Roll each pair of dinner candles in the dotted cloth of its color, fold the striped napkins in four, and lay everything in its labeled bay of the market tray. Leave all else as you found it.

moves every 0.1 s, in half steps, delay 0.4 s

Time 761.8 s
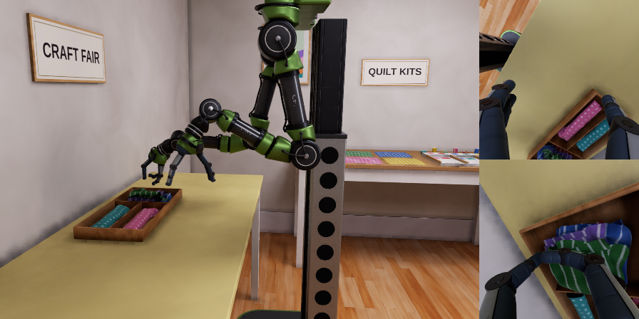C511 R395609697466594502587533463022t500469646i512486626m488530647e516557687 L459577569500600500410500456126t500576645i512426646m488426646e554556576

hold
hold
hold
R501506504
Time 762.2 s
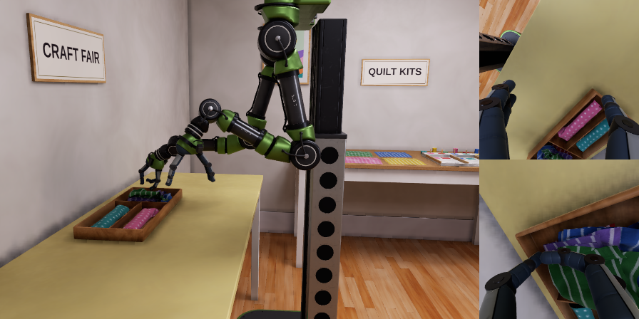C511 R392615698466594502587533463022t500469646i512486625m488530647e512556687 L459577569500600500410500456126t500576645i512426646m488426646e554556576

R501512506
R499518508
R499516506
R501514504
R500510502
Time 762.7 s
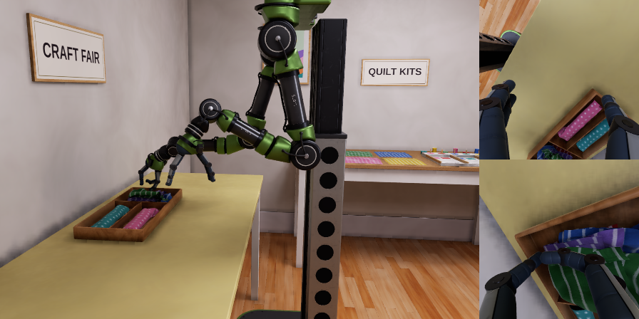C511 R391616699466594502587533463022t500469646i512486625m488530647e511556687 L459577569500600500410500456126t500576645i512426646m488426646e554556576

R498506502
R494502503
R492500503
R490498503
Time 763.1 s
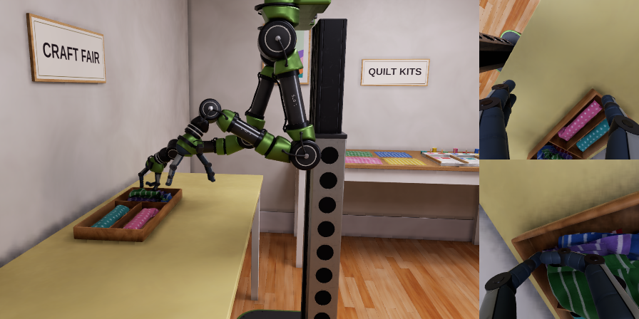C511 R391619700466594502587533463022t500469646i512486625m488530647e510556688 L459577569500600500410500456126t500576645i512426646m488426646e554556576

R491498505
R493498505
hold
R498498500
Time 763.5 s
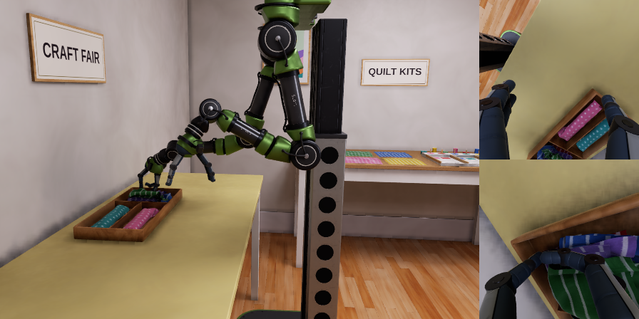C511 R390620700466594502587533463022t500469646i512486625m488530647e509555688 L459577569500600500410500456126t500576645i512426646m488426646e554556576

hold
hold
hold
hold
